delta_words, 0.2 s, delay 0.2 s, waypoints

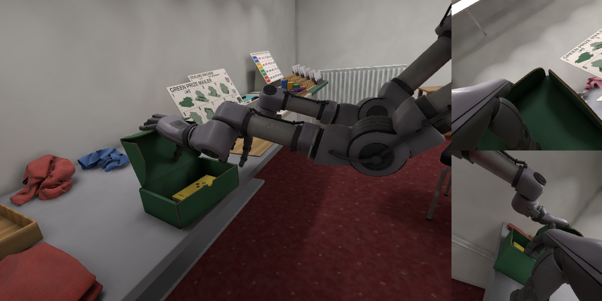R -11 311 722, -39 85 -37, -61 -53 -59, 70, tips 15 4 124, 24 89 125, 5 90 125, -11 40 66, -27 38 60. L -199 221 701, -61 61 51, 46 79 -40, 96, tips 15 12 123, 26 -102 125, 5 -107 125, -16 -107 121, -40 -102 103. Base. Camera 1150, -4 36 93, 99 11 0

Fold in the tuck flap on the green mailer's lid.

R right 3 down 6 tipaway 1 cw 1 tipright 1 close 15t500500500i500500501m500492500r500500499l500500498 L right 2 down 4 tipaway 1t500500501i499509502m500501501r500500500l499497497 B500500500
